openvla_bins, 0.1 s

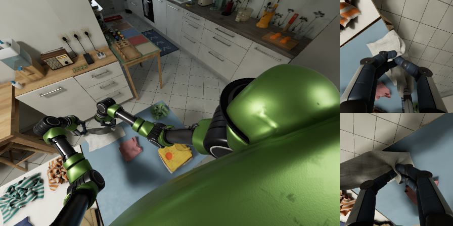R -421 90 813, 0 53 85, 98 -19 12, 0, tips 0 -6 143, 12 6 145, -12 6 145. L -578 121 765, 0 53 85, 0 -85 53, 0, tips 0 5 143, 12 -7 146, -12 -4 144. Base. Camera 1649, 0 -53 -85

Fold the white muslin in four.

130 122 128 128 125 124 0 128 128 128 128 128 128 128 128 128 127 131 127 128 128 128 0 128 128 128 128 128 128 128 128 128 128 128 128
